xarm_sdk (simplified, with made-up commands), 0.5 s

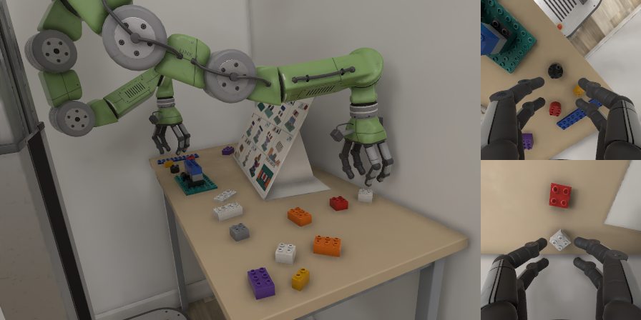R 652 -245 66, 9 1 -100, -4 100 0, 39, tips 18 -28 146, 18 28 146, -18 28 147, -18 -28 147. L 277 274 76, 0 0 -100, -69 72 0, 50, tips 19 33 146, 18 -33 146, -18 -33 146, -18 33 146. Base. Camera 113 -812 363, 34 89 -31, 92 -38 -8
right.set_servo_cartesian([651.7, -245.4, 66.0, 179.9, 5.1, -177.8])
right.set_gripper_position(265)
right.move_thumb(18.4, -27.6, 146.3)
right.move_index(18.4, 27.7, 146.3)
right.move_middle(-18.4, 28.0, 147.0)
right.move_ring(-18.4, -28.3, 146.9)
left.set_servo_cartesian([277.2, 274.2, 75.7, 179.9, 0.2, -136.1])
left.set_gripper_position(337)
left.move_thumb(18.6, 33.2, 146.2)
left.move_index(18.4, -32.8, 146.2)
left.move_middle(-18.4, -33.2, 146.5)
left.move_ring(-18.4, 32.8, 146.4)
base.move(0.0, 0.0, 0.0)

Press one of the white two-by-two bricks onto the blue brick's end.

right.set_servo_cartesian([654.5, -245.5, 47.2, 180.0, 6.0, -182.3])
right.set_gripper_position(266)
right.move_thumb(18.3, -27.7, 145.6)
right.move_index(18.4, 27.5, 146.3)
right.move_ring(-18.4, -28.2, 147.0)
left.set_servo_cartesian([277.0, 274.3, 75.7, 180.0, 0.2, -136.1])
left.set_gripper_position(339)
left.move_thumb(18.3, 33.6, 146.9)
left.move_index(18.4, -32.7, 146.2)
left.move_middle(-18.4, -33.9, 146.9)
left.move_ring(-18.4, 32.7, 146.1)
base.move(0.1, 0.0, 0.0)
